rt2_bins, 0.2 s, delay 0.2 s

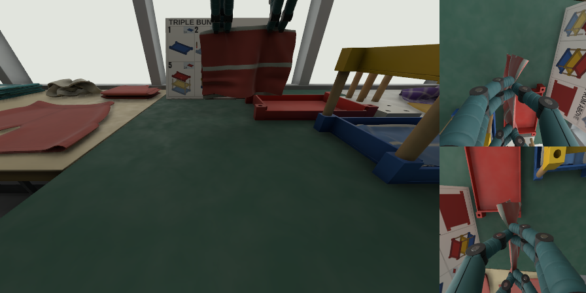R 564 -112 203, 11 0 -99, -99 -1 -11, 0, tips 0 -8 147, 12 2 147, -12 4 148. L 565 -3 202, 10 0 -99, 99 0 10, 0, tips 0 7 147, 12 -6 148, -12 -4 147. Base. Head 0 32. Camera 187 0 146, 85 0 -53, 0 -100 0

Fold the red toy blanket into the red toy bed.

0 128 128 128 128 128 128 255 128 128 128 128 128 128 128 128 128 128 128 128 128 128 128 255 128 128 128 128 128 128 128 128 128 128 128 128 128 128
